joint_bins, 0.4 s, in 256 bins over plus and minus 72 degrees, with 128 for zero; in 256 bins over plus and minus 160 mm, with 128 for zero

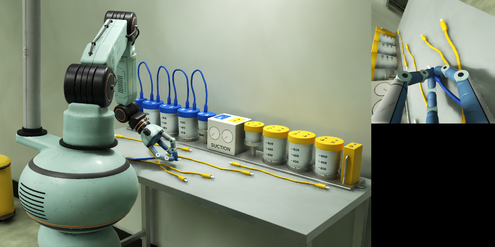R joints -34 59 104 -62 62 -14, 418 70 44, 18 -79 -59, -15 57 -81, 6, tips 0 -8 143, 12 3 145, -12 4 145. Torso joints 315. Base. Camera -921 -1147 676, 73 63 -27, 66 -76 0

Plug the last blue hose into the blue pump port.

134 133 123 117 125 126 0 128 128 128 127 129 128 128 128 128 128 128 128 128
